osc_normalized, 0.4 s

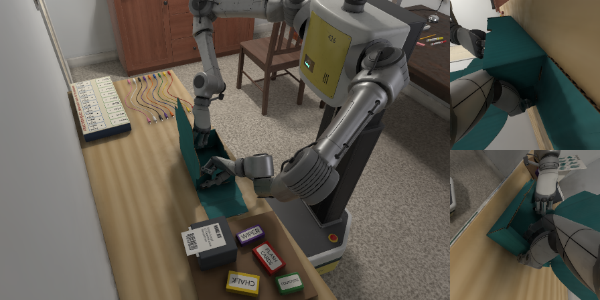R 525 -129 38, 33 -13 -94, 11 99 -9, 24, tips 16 34 134, 25 76 135, 7 74 135, -11 44 71. L 568 80 26, 86 10 -50, -11 99 1, 0, tips 17 -42 133, 26 -57 134, 6 -55 134, -11 -46 60. Base. Camera 778 806 911, -27 -67 -69, -94 35 3

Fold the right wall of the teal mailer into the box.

[0.000, -0.003, -0.001, 0.000, 0.000, 0.000, 1.00, 0.011, 0.083, -0.040, -0.005, -0.049, -0.013, 0.001, -0.033, -0.010, 0.000, 0.000, -0.016, 0.000, -0.003, 0.000, 0.000, 0.000, 0.000, 1.00, 0.000, 0.000, 0.000, 0.000, 0.000, 0.000, 0.000, 0.000, 0.000, 0.000, 0.000, 0.000, 0.000, -0.001, -0.001]
